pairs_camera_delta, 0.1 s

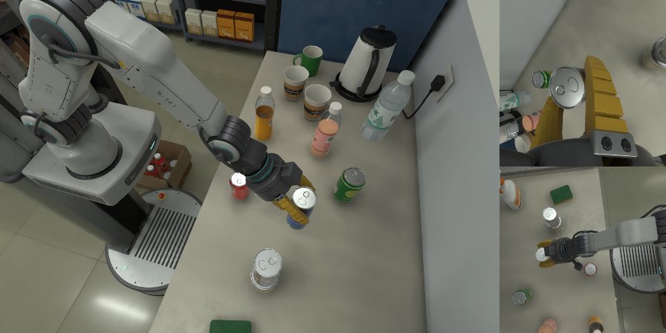R 114 90 587, 62 57 55, -62 78 -10, 58. Camera 724, -1 -53 -85

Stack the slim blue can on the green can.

position x=+2 y=-3 z=-1 rotation rx=+0.0 ry=+0.1 rz=-0.1 grip=-10
